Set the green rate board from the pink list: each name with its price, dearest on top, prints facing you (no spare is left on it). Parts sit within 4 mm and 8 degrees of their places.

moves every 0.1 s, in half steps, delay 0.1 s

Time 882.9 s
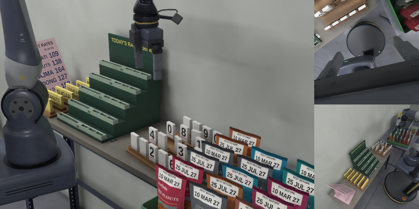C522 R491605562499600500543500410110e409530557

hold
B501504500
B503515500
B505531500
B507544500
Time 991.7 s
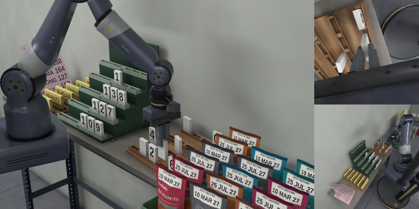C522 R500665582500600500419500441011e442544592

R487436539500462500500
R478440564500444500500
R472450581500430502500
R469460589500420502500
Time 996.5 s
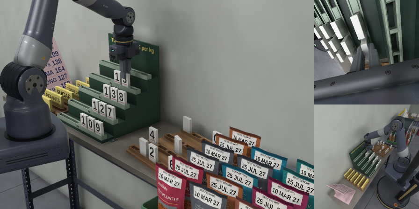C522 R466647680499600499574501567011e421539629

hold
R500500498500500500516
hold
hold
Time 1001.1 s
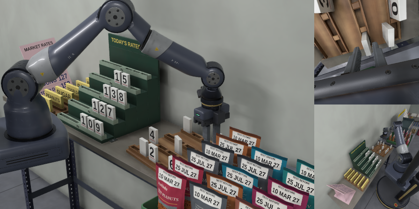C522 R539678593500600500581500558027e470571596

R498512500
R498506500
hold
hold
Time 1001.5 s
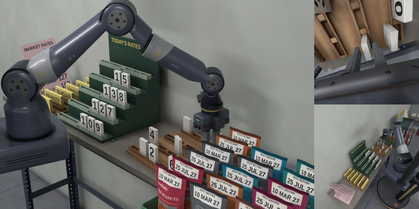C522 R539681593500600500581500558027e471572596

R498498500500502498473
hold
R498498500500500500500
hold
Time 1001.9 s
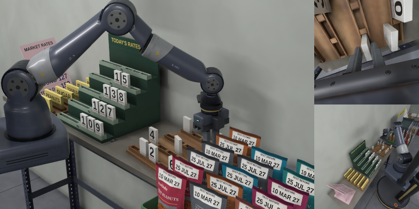C522 R539681593500600500582500558018e470572596

hold
hold
R498496500
R498480500
R498456500
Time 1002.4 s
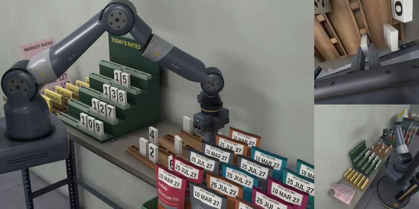C522 R539680593500600500582500558011e470571596

R498426500
R498406502
R490406513
R478418530
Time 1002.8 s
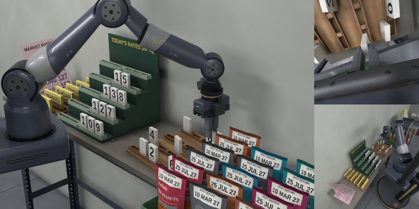C522 R539664593501600500582500558011e464563597

R463432554
R450444577502498500500
R443454588
R441462589500498500500
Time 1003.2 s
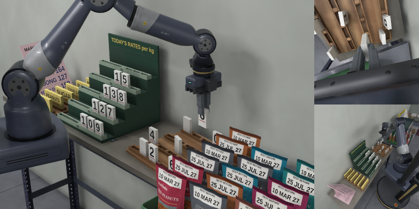C522 R530650606501600500581499559011e453552604

R440466591500496502500
R440468593
R440470593502496500500
R440468591500494500500
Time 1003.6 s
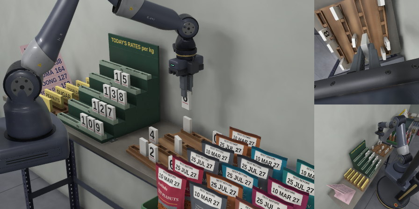C522 R517643626500600500580500560011e442545611

R442466592
R443466590502496502500
R442464592502494502500
R442462592
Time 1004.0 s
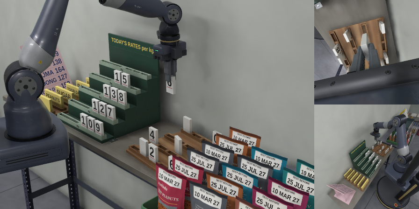C522 R505636646500600500577500563011e433541617

R442468592500496500500
R440472591500496500500
R440482591502496500500
R438488593502496502500
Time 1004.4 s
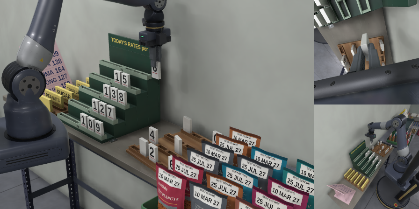C522 R494630664500600499576501565011e428540622

R440494591
R443500586500498500500
R456506565
R471508543
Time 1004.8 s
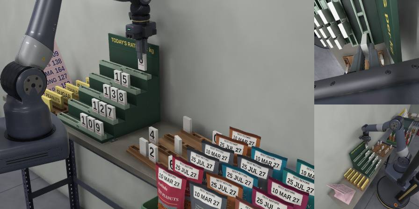C522 R480629686500600499574501567011e424541631

R486506518
hold
hold
hold
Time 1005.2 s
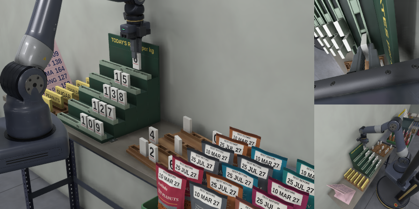C522 R477630690500600499574501567011e423541632

R500498498
hold
R498502498
R499508496
R499510494502498502500
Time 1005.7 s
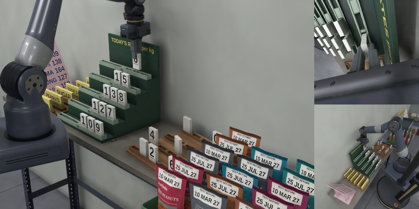C522 R477631689500600499574501567011e424541632

R499508494
R499508496
R498510498
R500510498
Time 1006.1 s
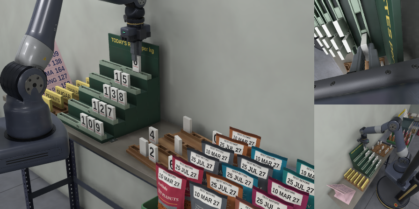C522 R477633689499600500574501568011e424541632

R500508498
R500508498
R498508498
R498508498
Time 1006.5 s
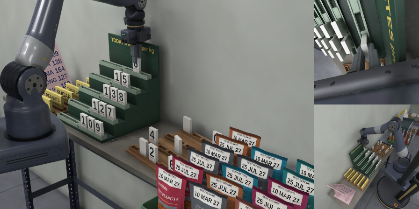C522 R477635689499600500574501568011e425542633

R498508498
hold
R500500498
R500500498
hold
R500500498500500500516
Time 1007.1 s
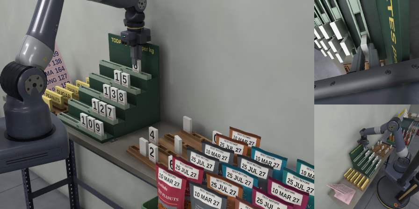C522 R477637689499600500574501568011e425542633

hold
hold
hold
R498496498
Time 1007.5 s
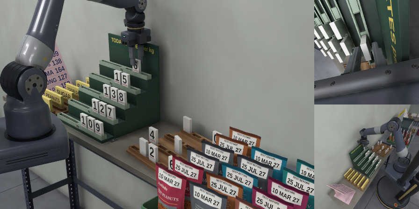C522 R477637689499600499574501568027e425542633

R500482496
R503468492
R513464475
R526470455500502500500
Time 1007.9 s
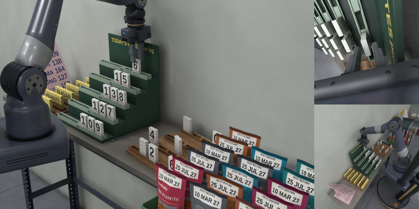C522 R478632687499600499574501568027e424541631

R535492430
R537520414500504498500
R532542405500504498500
R523556408500506500500
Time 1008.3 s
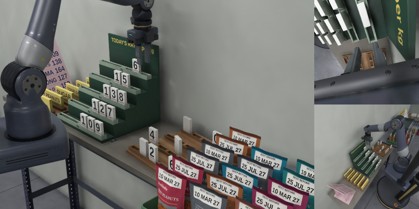C522 R486635670499600500575501566027e425539624

R517564413500506500500
R512568415498506498500
R508570416498506498500
R508574418
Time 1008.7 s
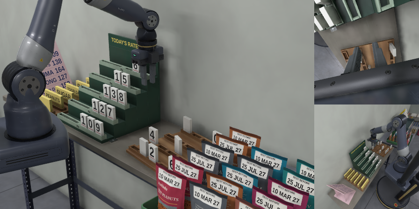C522 R489650652500600500578500562027e430540620

R508574418500504500500
R506572418500506498500
R506568418
R510560423498502500500
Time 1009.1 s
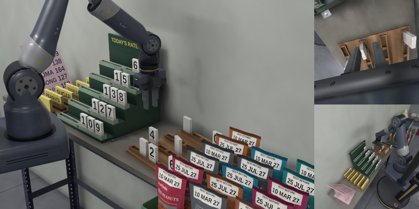C522 R490664637500600500580500560027e436542617

R510544437498502500500
R507526459
R502512480
hold
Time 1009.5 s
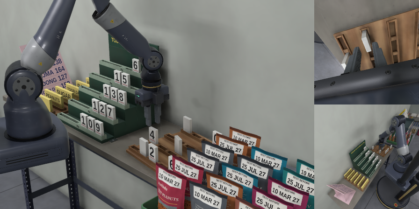C522 R492672625500600500581500559027e443546613

hold
hold
R498512502
R498526504
R498530502
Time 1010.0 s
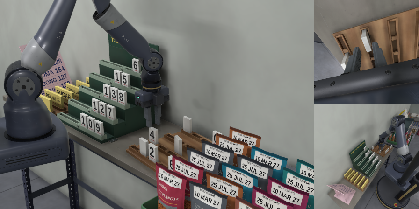C522 R492673625500600499581500559027e444546613

R498528500
R498522498
R500514500
R500506500
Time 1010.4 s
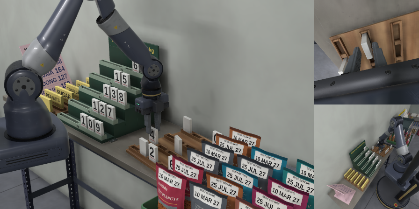C522 R492680626500600499581500559027e448549614

hold
hold
R498498498502500500473
hold
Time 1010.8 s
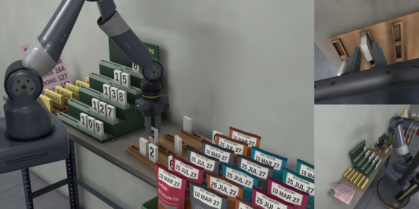C522 R492680626500600500581500559022e449550614

R500500500500500500500
R500500500
hold
hold
R498490500
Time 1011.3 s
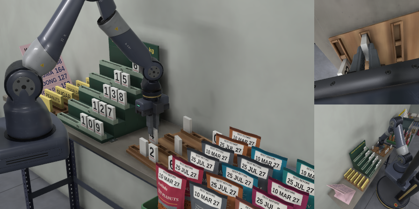C522 R492680626500600500581500559011e449550614

R498474500
R498450498
R498424498
R500404504
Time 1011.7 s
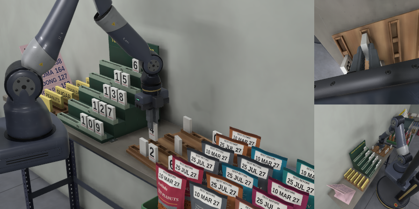C522 R492670626500600500581500559011e442545612

R496400514
R492406531
R489416553500498502500
R487428573500496502500
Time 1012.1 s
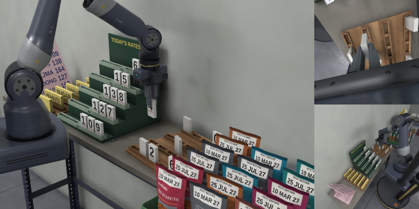C522 R491650632500600500580500560011e429538612

R486440585500494500500
R485448591500492500500
R485450591502492500500
R487450591502492502500
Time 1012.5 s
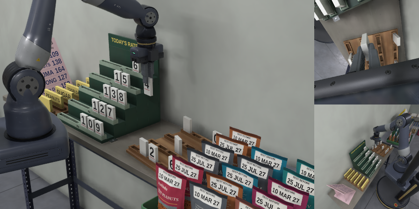C522 R488640649500600499578501563011e425537615

R489452591500492502500
R491462594500492500500
R491474594
R492486580502498500500
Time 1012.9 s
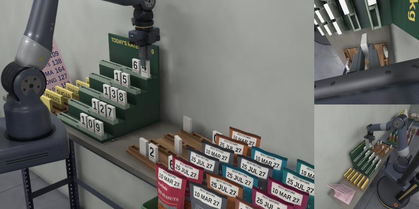C522 R486630669500600498574501567011e424538622

R495498558
R496502532
hold
hold
